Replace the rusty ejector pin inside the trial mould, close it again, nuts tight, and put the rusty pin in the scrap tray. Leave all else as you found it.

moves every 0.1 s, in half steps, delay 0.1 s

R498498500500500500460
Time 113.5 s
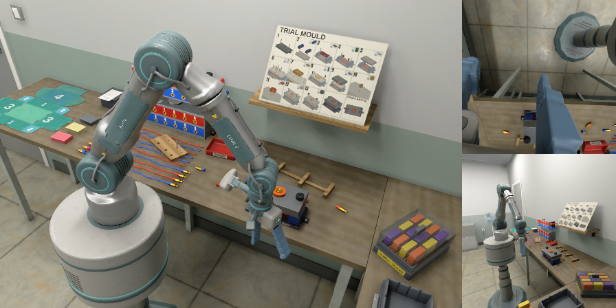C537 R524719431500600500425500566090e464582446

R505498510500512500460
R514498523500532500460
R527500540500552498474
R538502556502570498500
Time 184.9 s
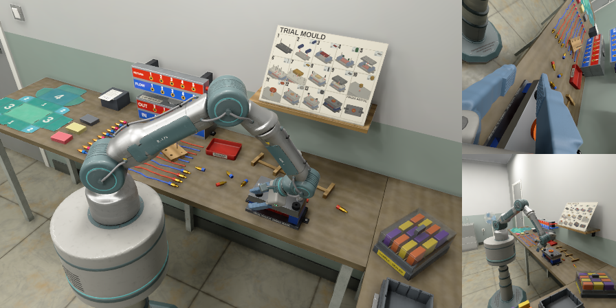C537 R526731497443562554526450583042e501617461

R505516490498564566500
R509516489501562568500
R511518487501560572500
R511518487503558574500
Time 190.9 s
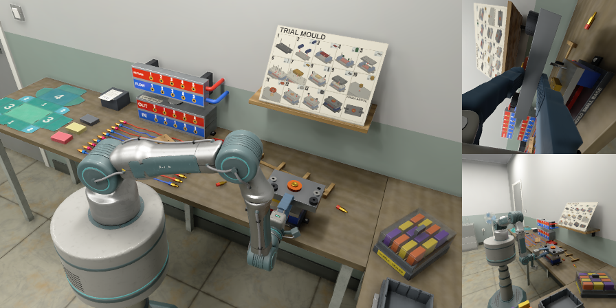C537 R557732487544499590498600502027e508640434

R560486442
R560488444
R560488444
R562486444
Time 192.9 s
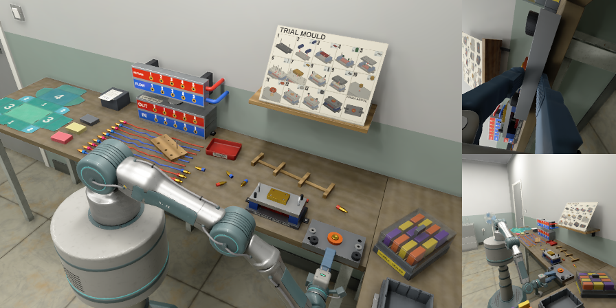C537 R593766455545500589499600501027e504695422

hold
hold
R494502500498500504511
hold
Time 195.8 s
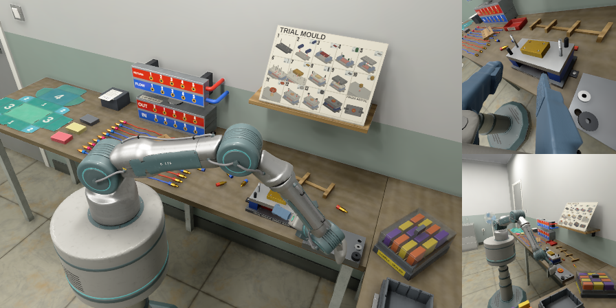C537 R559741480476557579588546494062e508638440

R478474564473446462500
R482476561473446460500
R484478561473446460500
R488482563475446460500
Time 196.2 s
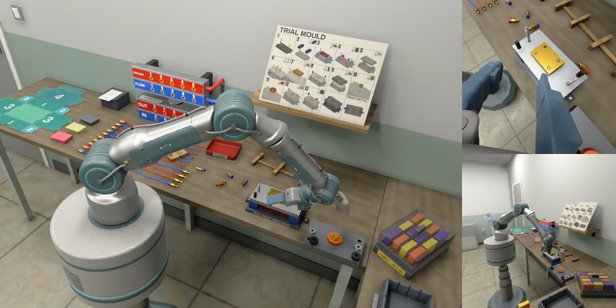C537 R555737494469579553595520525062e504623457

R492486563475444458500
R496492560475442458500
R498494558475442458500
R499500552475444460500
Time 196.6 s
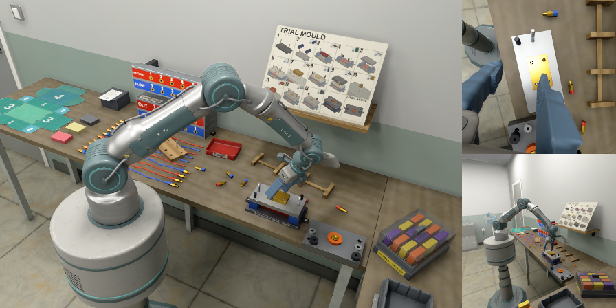C537 R554735507480595525579501562062e497612475

R501504544477448461500
R502510530484456469500
R501512518489468479500
R501518508495484488500
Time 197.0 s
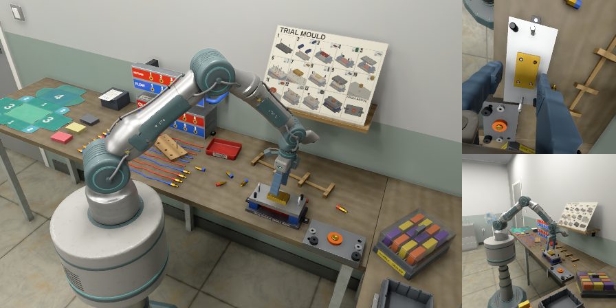C537 R555737515499600506550495586062e490607487

R498520502
R496514498
hold
hold
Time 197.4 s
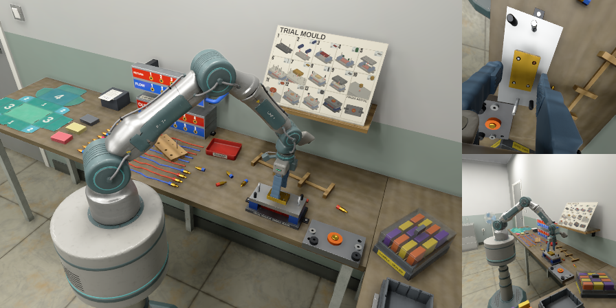C537 R556741516502600505546495588062e490609489

hold
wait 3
R498514498
R498532496498498498500
R498536496
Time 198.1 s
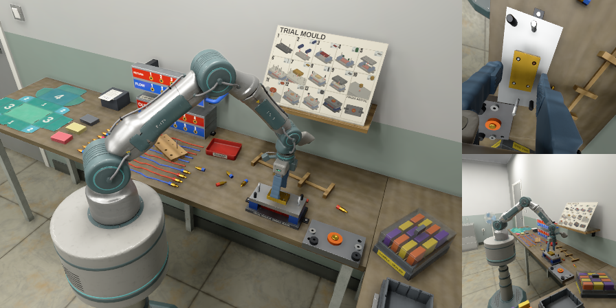C537 R556741516502600505547495588062e490609489

R496526498
R494512496
R494504494
hold
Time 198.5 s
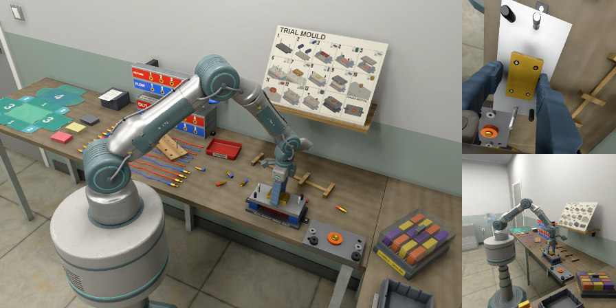C537 R555748515503600504546495589062e493613490

hold
R498496500500500500478
hold
R496498498
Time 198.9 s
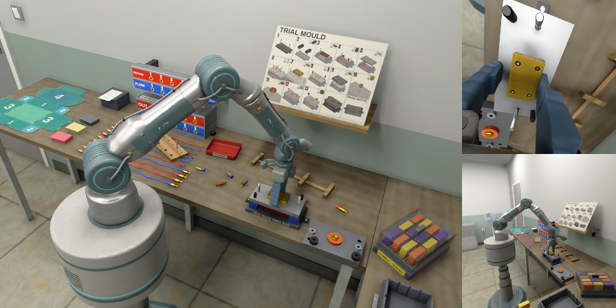C537 R555748515503600504546495589062e493613490

hold
hold
R498498498502500500491
hold
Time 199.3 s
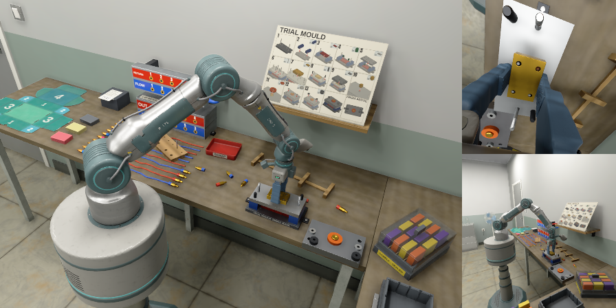C537 R555748515502600504546496589048e493613490

hold
R496484500
R496472500
R498458500
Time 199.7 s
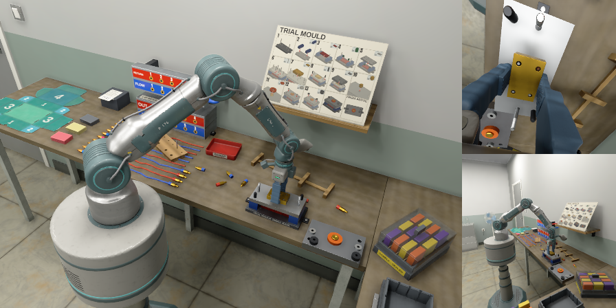C537 R555748515502600504546495589048e492612489

R494448500
R476440506498500500500
R455440511
R425458519
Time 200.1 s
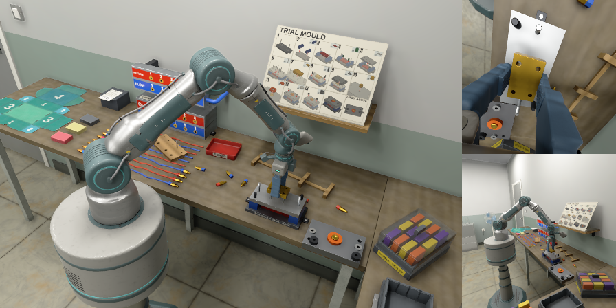C537 R553739515503600505546495589048e488606488

R403480525
R392492527
R392494527
R391496525
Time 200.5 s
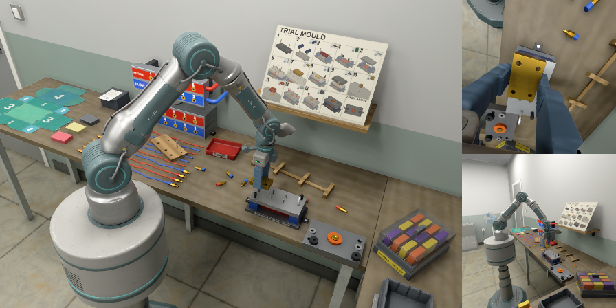C537 R535734520503600505546494589048e477596491

R395500525
R413522522
R435548516
R464576508
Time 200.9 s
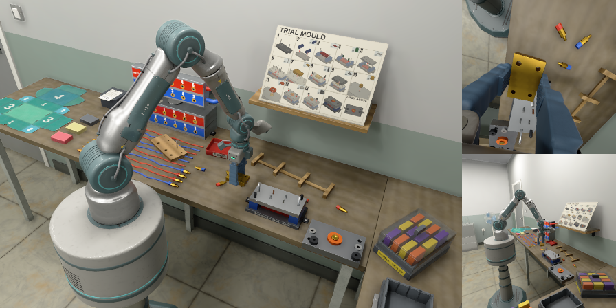C537 R516735526503600504546494589048e468591495

R486592501
R496588498
R498572498
R498550498
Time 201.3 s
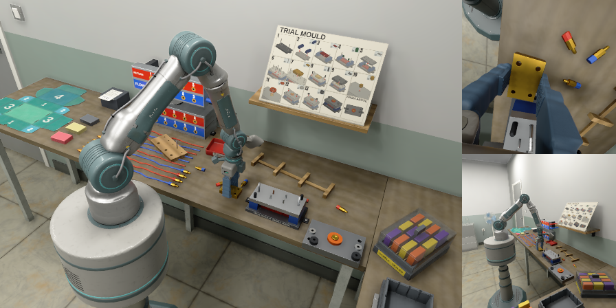C537 R509755527502600504546495589048e476602503

R498532498
R498518498
R498510500
R498502500
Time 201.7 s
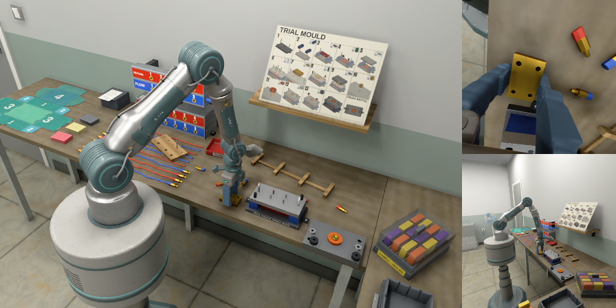C537 R509764527503600504546495589048e481609506

hold
hold
R498500502500500500514
R500500504
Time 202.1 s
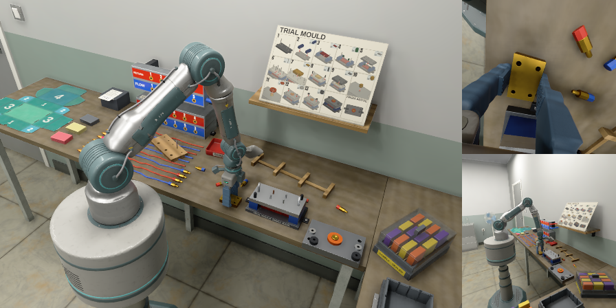C537 R509765527502600504546495589048e481610507

hold
hold
hold
hold
hold
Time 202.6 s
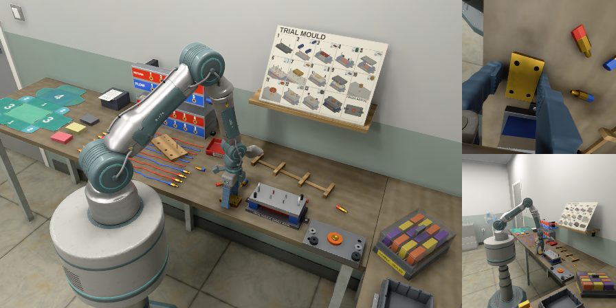C537 R510765528502600504546496589062e482610507

R498474500
R498452498500498500460
R506438498500484500460
R516436495500466502460
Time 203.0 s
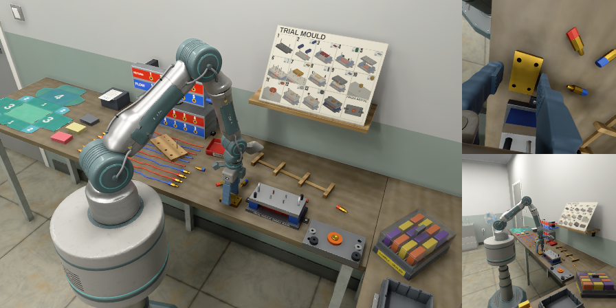C537 R510759528502600504544496590054e479607506

R530426494502450504471
R538418491502440506500
R547414487504436504500
R553422484504434504500
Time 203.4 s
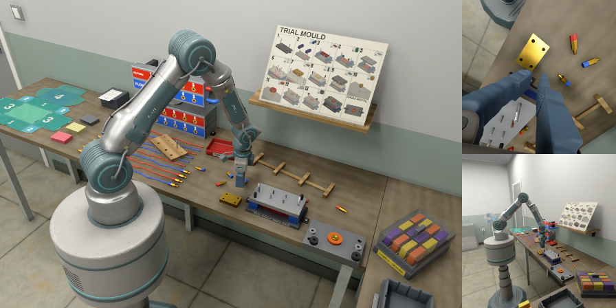C537 R516745527498600505513495599015e475598498

R565440482506434506500
R575462477508432505500
R580486473512432505500
R578504471514434505500
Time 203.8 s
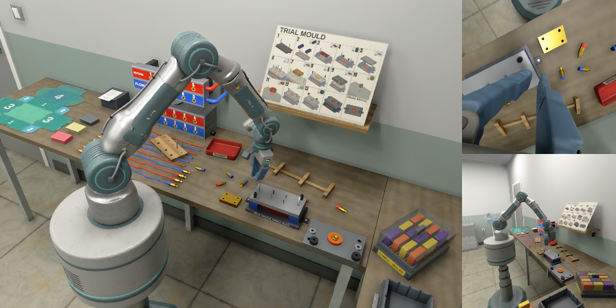C537 R532732522491599509458488590015e478596490

R565514476514440503500
R549520483512448501500
R527522490508464501500
R512524495504480500500
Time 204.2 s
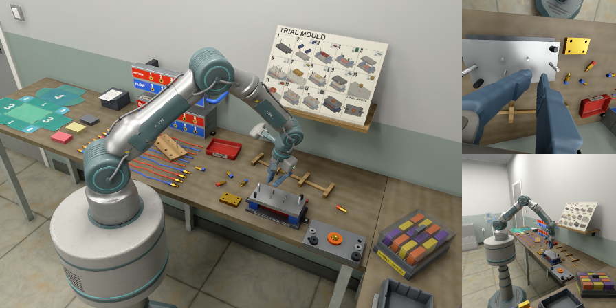C537 R545735517484598513428479566015e489606486

R502522498502492498500
R498518498
R498510498500500500500
hold
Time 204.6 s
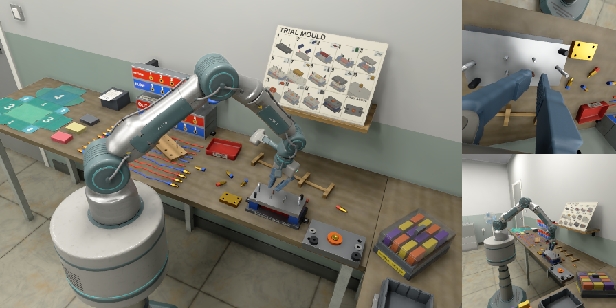C537 R546741517482597514422478559015e492610486

hold
hold
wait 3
R496510500
R496522500
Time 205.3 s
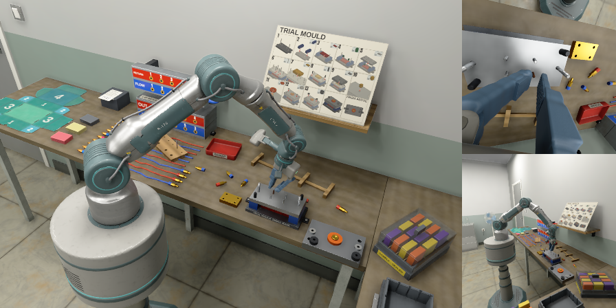C537 R547741516482597514422478559015e493611486

R498526500
R500522500
R498518500
R496510500
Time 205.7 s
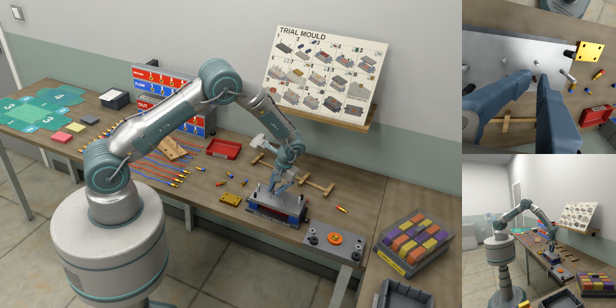C537 R547746517482597514422477559015e495614487

R496506498
R498506498
hold
hold
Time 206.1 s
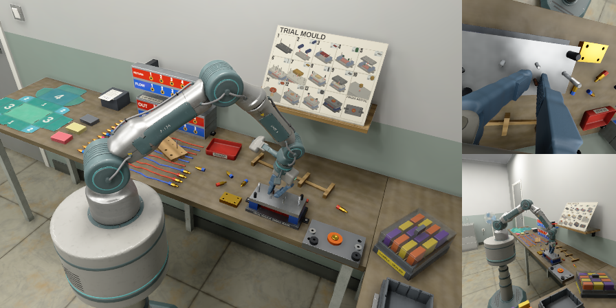C537 R546749516482597514422477559015e496616487

hold
hold
R498502500500500500485
hold
hold
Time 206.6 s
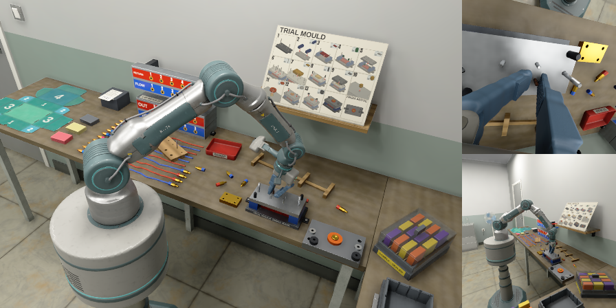C537 R547749516482597514422477559015e496616487

hold
R496502500500500498500
hold
hold
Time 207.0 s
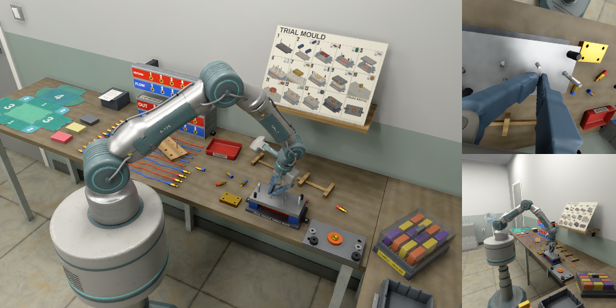C537 R547749516482597514423477559004e496616487

hold
R496496500
R496492500
R496486500
R496480500
R498478500
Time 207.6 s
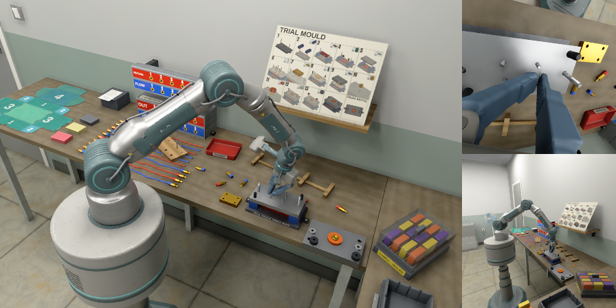C537 R547748516482597514422477559004e495615487

R498480500
R498482498
hold
hold
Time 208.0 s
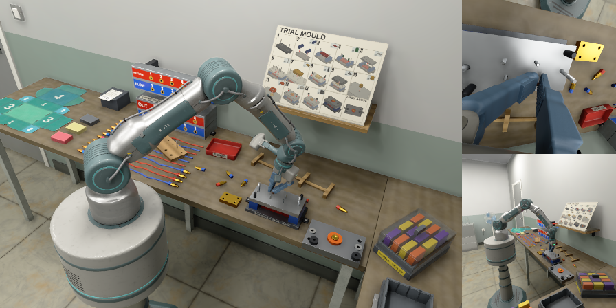C537 R547746517482597514422477559004e494613487

hold
hold
R498482500
R498470500
R498464500
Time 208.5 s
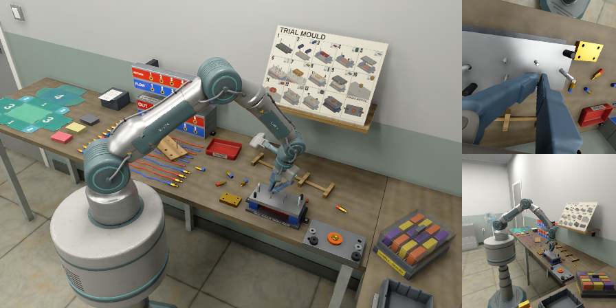C537 R547744517482597514422477559004e494613486

R496464498
R496466498
R498472498
R498484500
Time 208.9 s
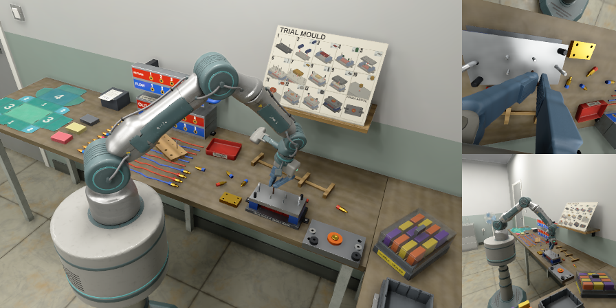C537 R547739517482597514422478559004e491609486

R496500500
hold
R496500500
R498494500
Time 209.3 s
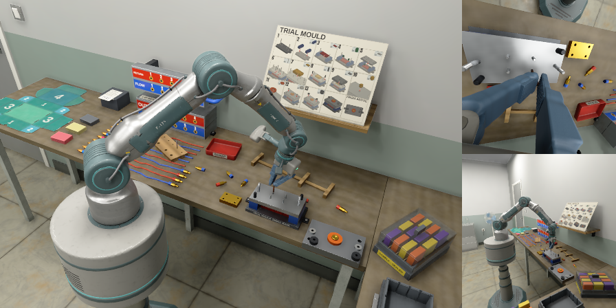C537 R547737516482597514422478559004e491609486

R496480506502502498500
R493468517504504496500
R483462545509510489500
R475466574513516483500
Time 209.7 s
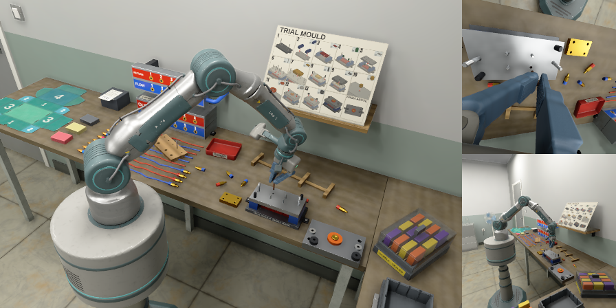C537 R546734518484597515423478560004e489606486

R462478595515520483500
R455492603515520487500
R449502606515520491500
R445506606514520493500
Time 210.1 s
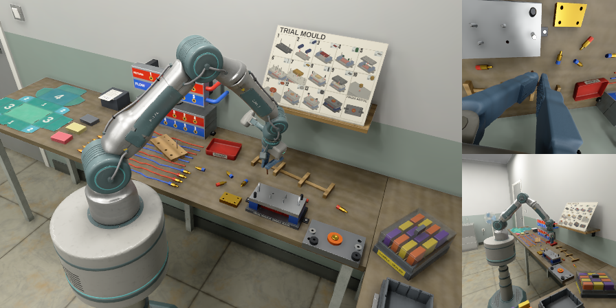C537 R540729537498597525429481568004e480599492

R441510604514520495500
R441512604512522497500
R441514602512524501500
R443514604512526505500
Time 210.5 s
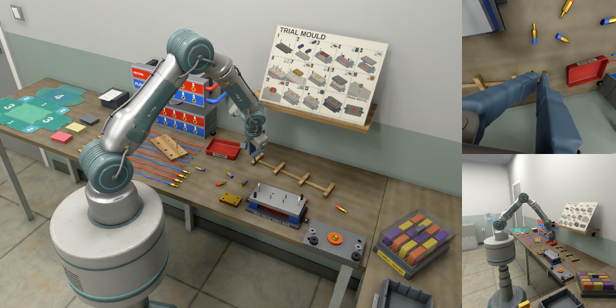C537 R528732560506594533440477577004e473598502

R447514604515530511500
R449514604515534517500
R453516601515536519500
R455516601517538521500
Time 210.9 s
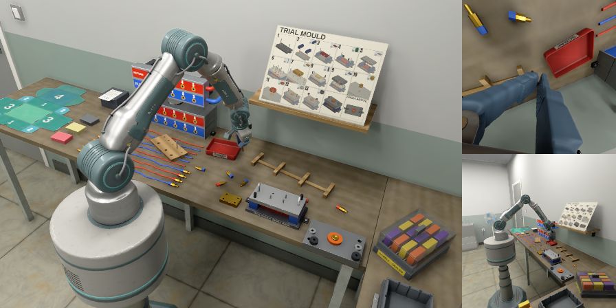C537 R517736582508592540461466586004e468603514

R458520597516538523500
R462526591514538523500
R469530574511536519500
R478532554509530515500
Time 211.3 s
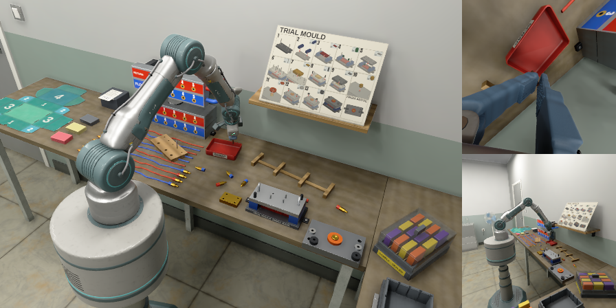C537 R509741603506588547493454588004e466611524

R488532531507518510500
R495536512504508504500
R498534502502504502500
R498528498
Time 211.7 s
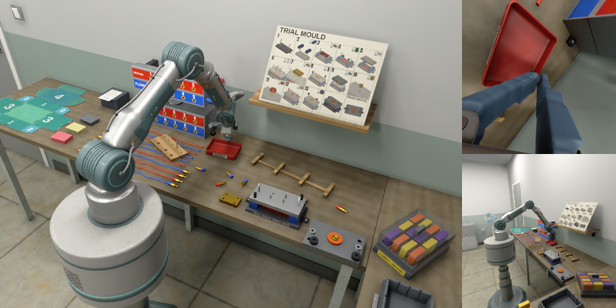C537 R506749611506587549510450586004e465618530

R498516496
hold
hold
hold
